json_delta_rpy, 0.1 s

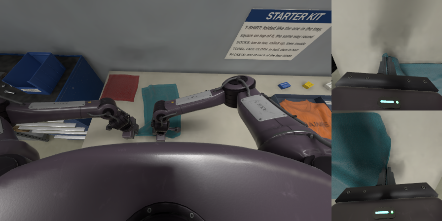R 291 33 25, -1 5 -100, -100 -2 1, 3. L 303 182 51, 0 -12 -99, 100 3 0, 3. Base. Head 0 63. Camera 118 1 716, 45 0 -89, 0 -100 0

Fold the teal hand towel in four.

{"right": {"grip": 0.16}, "left": {"grip": 0.01}}
